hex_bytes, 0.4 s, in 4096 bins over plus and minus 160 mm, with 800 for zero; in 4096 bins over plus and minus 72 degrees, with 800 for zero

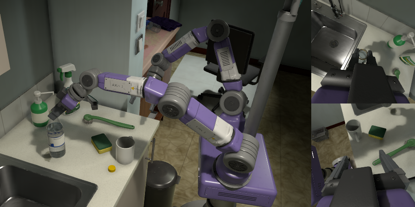R 7 825 1228, -33 68 -65, -89 0 45, 94. L -322 734 992, -67 75 3, 4 0 100, 26. Camera 986, 5 55 83, 100 -9 0

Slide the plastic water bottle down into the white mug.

80080080080080080000078989242284C8027A9C16
